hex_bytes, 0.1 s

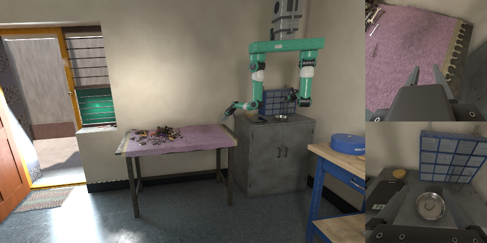R 1041 389 1929, -7 41 91, 100 0 8, 80. L 398 552 1886, -35 77 54, 84 0 54, 32. Base. Camera 714, -2 28 96, 100 5 0

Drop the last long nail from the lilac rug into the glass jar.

80080080080080080000880080080080080080098A7CB98F7F3
